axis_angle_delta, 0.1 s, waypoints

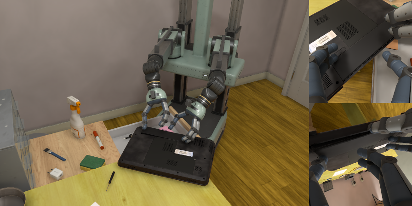R 844 142 316, 56 48 -68, -33 88 35, 58, tips 0 -73 143, 12 2 145, -12 1 145. L 831 220 288, 67 -35 -65, -52 -85 -7, 87, tips 0 52 146, 12 -51 147, -12 -53 146. Camera 1652 529 1000, -74 -38 -55, -46 89 1

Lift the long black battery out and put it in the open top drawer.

right position: -0.2 0.8 0.7; rotation: 0.14 -0.65 0.75 0.7; gripper: 4.2; thumb: 0.0 1.6 0.4; index: 0.0 0.0 0.0; middle: 0.0 0.0 0.0
left position: -0.1 -1.1 -0.7; rotation: -0.72 0.60 -0.36 2.5; gripper: 7.3; thumb: 0.0 0.0 0.0; index: 0.0 0.0 0.0; middle: 0.0 4.3 -0.6
